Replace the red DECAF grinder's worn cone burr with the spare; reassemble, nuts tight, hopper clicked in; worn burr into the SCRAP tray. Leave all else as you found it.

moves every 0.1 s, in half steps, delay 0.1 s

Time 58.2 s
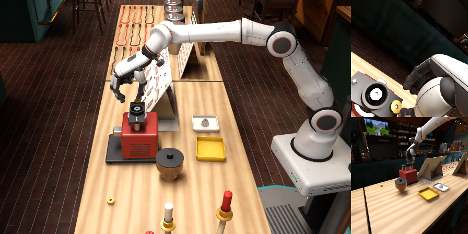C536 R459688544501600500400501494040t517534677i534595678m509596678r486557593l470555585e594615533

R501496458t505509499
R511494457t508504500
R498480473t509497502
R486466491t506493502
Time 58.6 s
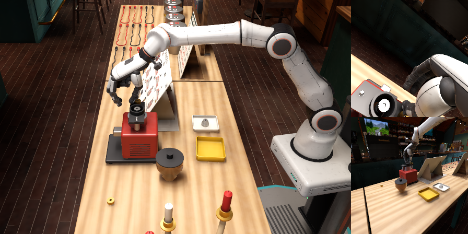C536 R458687537500600500400500494027t520547675i534595678m509596678r486557593l470555585e593615531

R525472506t501493501
R572492510t498493501
R563512509
R523530505
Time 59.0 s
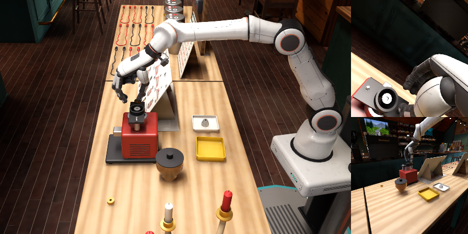C536 R465683538499600500400499494035t522539677i534595678m509596678r486557593l470555585e599611530

R494530506
R486510510
R487496525
R485498538t497505499
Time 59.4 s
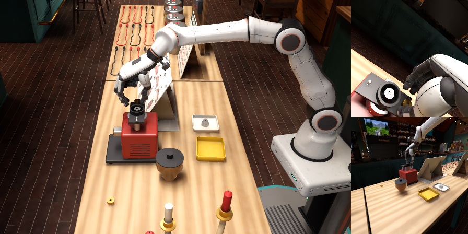C536 R464688539500600500400500494042t524532678i534595678m509596678r486557593l470555585e599611531

R474498533t496509498
R465498514t496513498
R471498486t500514498
R484496466t503511498
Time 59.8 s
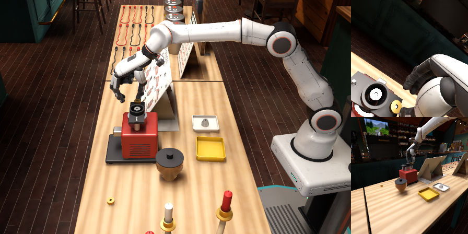C536 R459688544501600500400501494039t517535677i534595678m509596678r486557593l470555585e594615533

R501496458t505508499
R511494457t508502500
R498480470t508495501
R486466491t506492502
